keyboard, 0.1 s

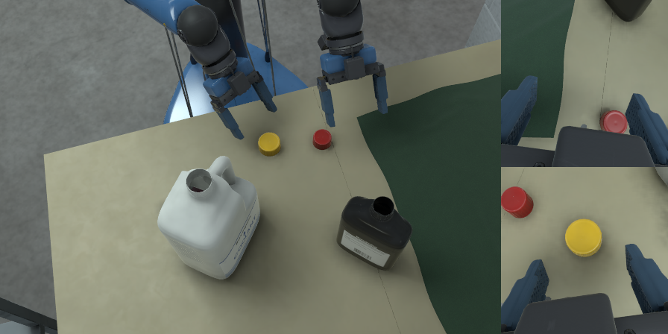R -69 946 559, 41 79 -46, -74 0 -67, 82. L 134 897 536, 16 74 -65, -97 0 -24, 94. Camera 1006, -7 90 43, 100 8 0

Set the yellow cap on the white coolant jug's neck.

R> d3 f3 s4
